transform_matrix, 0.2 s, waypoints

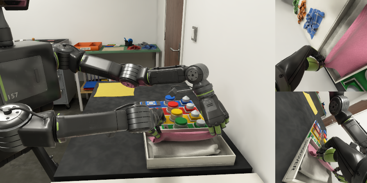R 530 212 85, 22 45 -87, -57 78 26, 0, tips 15 39 126, 25 50 126, 8 52 127, -10 43 56, -22 42 51. L 700 337 84, 21 44 -87, -56 78 27, 0, tips 15 -40 125, 24 -53 125, 7 -52 127, -10 -43 55, -22 -42 51. Base. Camera 807 -314 494, -52 76 -38, 83 56 -2
right matrix: -0.794 -0.567 0.218 0.530 -0.436 0.782 0.445 0.212 -0.423 0.259 -0.869 0.085; gripper: 0.000; thumb: 0.015 0.039 0.126; index: 0.025 0.050 0.126; middle: 0.008 0.052 0.127; ring: -0.010 0.043 0.056; little: -0.022 0.042 0.051
left matrix: -0.801 -0.562 0.206 0.700 -0.436 0.783 0.444 0.337 -0.411 0.265 -0.872 0.084; gripper: 0.000; thumb: 0.015 -0.040 0.125; index: 0.024 -0.053 0.125; middle: 0.007 -0.052 0.127; ring: -0.010 -0.043 0.055; little: -0.022 -0.042 0.051
base: 0.000 0.000 0.000

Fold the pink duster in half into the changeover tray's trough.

right matrix: -0.795 -0.567 0.218 0.533 -0.434 0.781 0.448 0.208 -0.424 0.261 -0.867 0.081; gripper: 0.001; thumb: 0.016 0.055 0.121; index: 0.022 0.044 0.124; middle: 0.006 0.043 0.123; little: -0.021 0.041 0.052
left matrix: -0.800 -0.562 0.207 0.703 -0.434 0.782 0.446 0.333 -0.413 0.267 -0.871 0.080; thumb: 0.016 -0.054 0.121; index: 0.023 -0.048 0.124; middle: 0.006 -0.045 0.123; ring: -0.010 -0.044 0.055; little: -0.021 -0.041 0.052
base: -0.001 0.000 0.000
